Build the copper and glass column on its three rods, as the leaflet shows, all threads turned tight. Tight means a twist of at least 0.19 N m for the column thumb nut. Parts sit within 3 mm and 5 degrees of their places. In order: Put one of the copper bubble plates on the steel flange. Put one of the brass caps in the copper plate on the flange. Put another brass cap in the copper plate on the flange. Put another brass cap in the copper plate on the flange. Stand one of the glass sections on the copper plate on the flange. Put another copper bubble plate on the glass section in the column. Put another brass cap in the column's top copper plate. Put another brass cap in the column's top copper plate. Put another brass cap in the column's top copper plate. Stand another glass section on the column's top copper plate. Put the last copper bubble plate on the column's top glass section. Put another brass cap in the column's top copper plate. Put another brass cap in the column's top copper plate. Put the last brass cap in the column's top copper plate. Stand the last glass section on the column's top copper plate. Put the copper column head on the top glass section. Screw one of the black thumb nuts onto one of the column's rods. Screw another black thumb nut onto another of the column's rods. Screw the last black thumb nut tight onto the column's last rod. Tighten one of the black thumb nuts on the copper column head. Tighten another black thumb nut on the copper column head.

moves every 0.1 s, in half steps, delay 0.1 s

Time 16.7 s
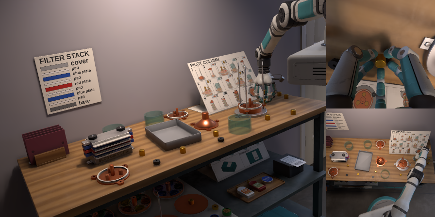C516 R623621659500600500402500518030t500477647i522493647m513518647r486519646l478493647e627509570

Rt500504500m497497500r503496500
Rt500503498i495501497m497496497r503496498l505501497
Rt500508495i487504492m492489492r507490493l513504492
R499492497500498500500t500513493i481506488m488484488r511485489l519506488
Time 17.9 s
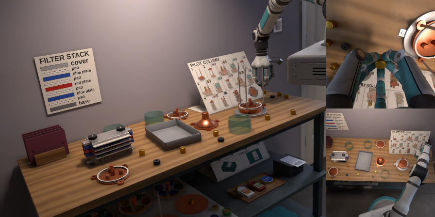C516 R618594655500600500402500518016t500484645i515495646m510513646r491513645l484495645e625480566

R467394462m487483487l521506487
R466394461
R463394457
R458398451
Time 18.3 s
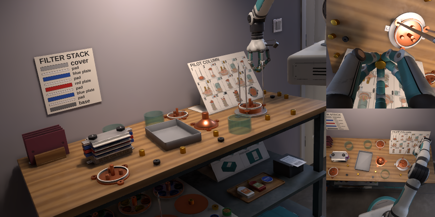C516 R611572647500600500402500518016t500484645i515495646m510513646r490513645l484495646e622461557

R449414443t500513492i480507487
R443436437498498499500
R455476452
R475510472
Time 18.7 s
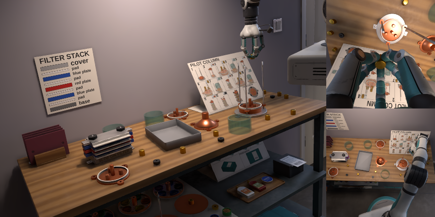C516 R601554635500600500402500518016t500484645i515495646m510513646r490513645l484495646e618446546

R492518487
hold
hold
hold
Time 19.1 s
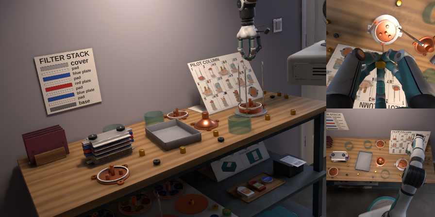C516 R597556632500600500402500517016t500484645i515495646m510513646r490513645l484495646e616445544

R501520498
R501546498
R501570498
R501584498502500501500
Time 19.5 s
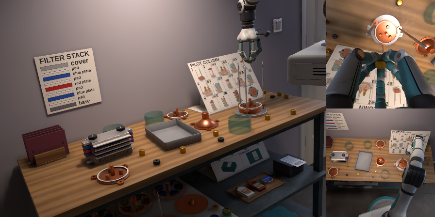C516 R597561632500600499402500517016t500484645i515495646m510513646r490513645l484495646e616447546

R502592497
R502592497
R501590498
R501590498
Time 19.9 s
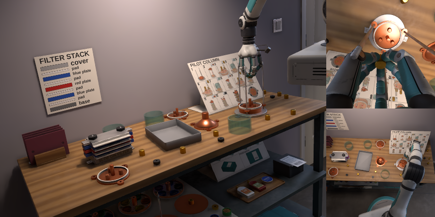C516 R597580632500600500402500517016t500484645i515495646m510513646r490513645l484495646e615455553

R501588498
R500582496
R500568496
R499554497
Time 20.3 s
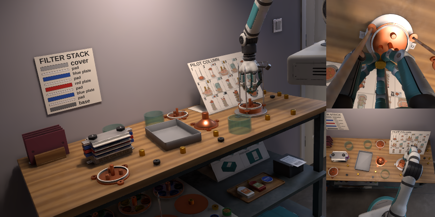C516 R597600632500600500402500517016t500484645i515495646m510513646r490513645l484495646e613467559

R501540498
R502532497
R501524498t500514492r510483488l521505487
R499522497
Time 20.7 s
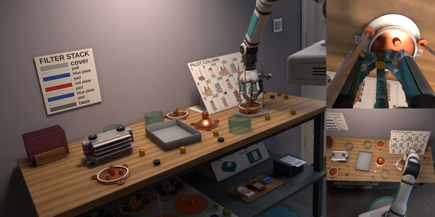C516 R597610632500600500402500517016t500484645i515495646m510513646r490513645l484495646e613474562

R499512497
hold
hold
hold
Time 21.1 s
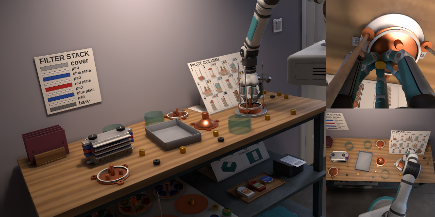C516 R597613632500600500402500517018t500483645i516495646m510513646r490514645l484495646e613476563

Rt500507496i489504494m494491494r506492495l511503494
Rt500499500i499500500m500499500r500499500l501500500
Ri501500500m500501500r499500500l499500500
Rr500500499
R501498498t500500499i500500499m500501499r500500499l500500499
R501496498t500499500i501500500m501501500r500501500l499500500
R501490498t500496500i504499500m503503500r498503500l496499500
R501482498t500496500r497504500
R502464497i504498500m502503500r498503500l497499500
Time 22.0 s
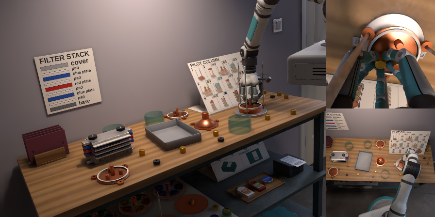C516 R597612632500600500402500517023t500481645i518495646m511516646r488515645l481494646e613476563

R500444496t500498500m502502500l498499500
R498414499t500498501i502499500r499501501l498499500
R499392497m501501500
R501376498m501501501r500501501
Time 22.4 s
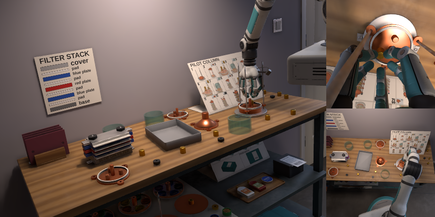C516 R597601632500600500402500517030t500477646i522493646m514518646r486518645l478493646e613467560

R501374498i501500501
R501372498
R502374497
R517380485498498499500l500500501
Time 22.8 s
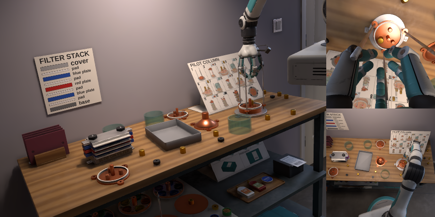C516 R597574632500600501402500517032t500476646i523493647m515520647r486519646l477492646e615452550

R538396470498494499500
R568436451500490500500
R588482433499488502500
R597522427499488502500
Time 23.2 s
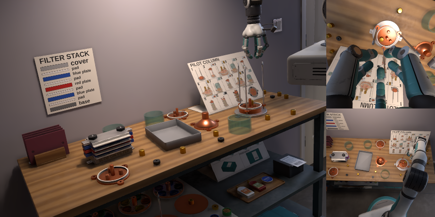C516 R605553626500600501401500513032t500476646i523493647m515520647r486519646l477492647e620439539

R591548433500488500500
R576574442499488497500
R563592450499490497500
R553604458498492499500
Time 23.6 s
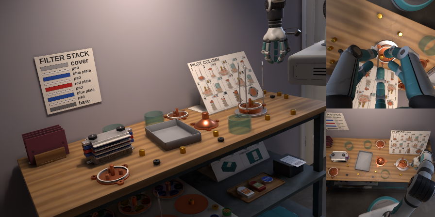C516 R624563612499600501400499504032t500476646i523493647m515520647r486519646l477492647e628434534

R547608464500494500500
R542606468500494500500
R537596472
R525574480501496498500
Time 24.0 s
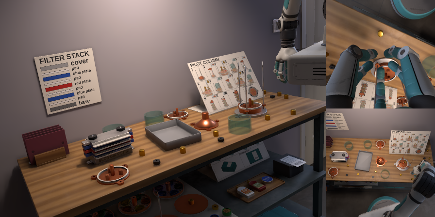C516 R635586604499600500400499499032t500476646i523493647m515520647r486519646l477492647e633442543

R510550488
R503524495
hold
hold
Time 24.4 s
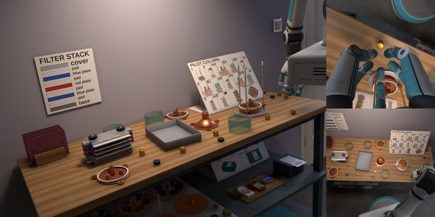C516 R638598602500600500400500497032t500476646i523493647m515520647r486519646l477492647e635449549

hold
R499516497
R499538497
R499558497
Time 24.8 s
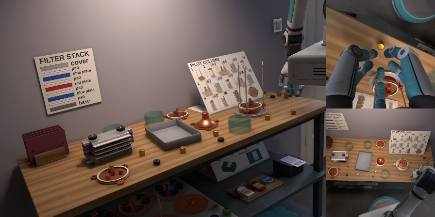C516 R638601602500600500400500497032t500476646i523493647m515520647r486519646l477492647e635449550

R501566498
R501562498
R500554496
R499544497
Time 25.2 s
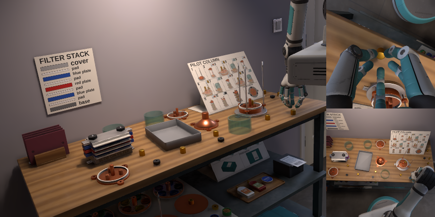C516 R638614602500600500400500497032t500476646i523493647m515520647r486519646l477492647e635459557

R499534497
R501516498
hold
hold
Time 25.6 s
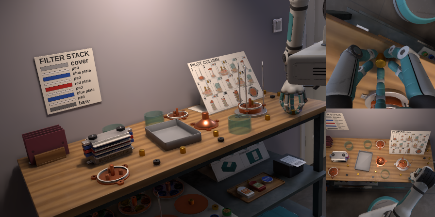C516 R638621602500600500400500497032t500476646i523493647m515520647r486519646l477492647e635465560

hold
R499498497t500503501i496501500m497497500r502498501l504501500
Rt500504501i494502500m496496500r503496501l505502500
Rt500505500m496496500r503496500l506502500
Rt500502499i497501499m499498499r502497499l503501499
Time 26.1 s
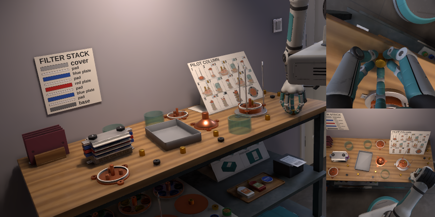C516 R638621602500600500400500497026t500479647i519494647m512517647r488517647l480494647e635465560

Rt500508496i489503494m494491494r507491494l511504494
R501498498500498500500t500514493i481506489m489484489r511484489l519506489
Rt500519489i474508482m484479483r515478482l526508482
R499494497t500519488i473509481m484478482r516478481l527509481
